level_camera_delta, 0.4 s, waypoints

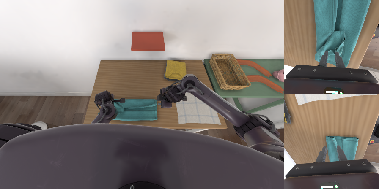R 118 607 274, -17 95 25, 0 26 -97, 34. L -208 655 254, -9 98 18, -1 18 -98, 24. Base. Camera 727, 0 88 47, 100 0 0

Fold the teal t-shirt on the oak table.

R500500500 L500512489494500500512 B500500500
